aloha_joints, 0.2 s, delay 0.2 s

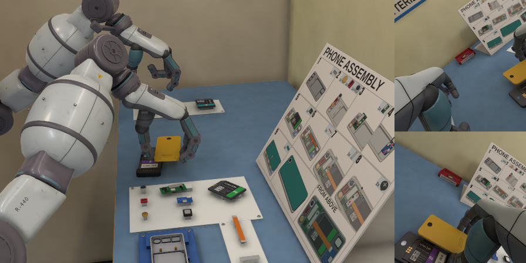R joints 60 10 -53 111 3 -103 61, 649 105 54, 1 3 -100, 99 -11 0, 52, tips 21 20 153, 30 92 155, 6 94 154. L joints 35 29 9 124 34 -95 5, 631 365 117, 3 0 -100, -99 11 -3, 38, tips 22 -18 144, 23 -98 145, 9 -54 93. Torso joints 456. Base. Camera 634 -887 527, 8 91 -40, 99 -10 -4
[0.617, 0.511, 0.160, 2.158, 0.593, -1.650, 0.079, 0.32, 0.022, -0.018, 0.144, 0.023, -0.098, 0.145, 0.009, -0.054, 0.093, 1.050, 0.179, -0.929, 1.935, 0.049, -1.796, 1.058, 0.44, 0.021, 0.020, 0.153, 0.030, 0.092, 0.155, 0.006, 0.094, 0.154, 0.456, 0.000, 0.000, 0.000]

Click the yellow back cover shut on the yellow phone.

[0.616, 0.517, 0.166, 2.151, 0.597, -1.645, 0.072, 0.32, 0.022, -0.017, 0.144, 0.023, -0.098, 0.145, 0.009, -0.054, 0.093, 1.050, 0.179, -0.929, 1.935, 0.049, -1.795, 1.058, 0.32, 0.022, 0.027, 0.152, 0.030, 0.088, 0.154, 0.006, 0.092, 0.154, 0.456, 0.000, 0.000, 0.000]
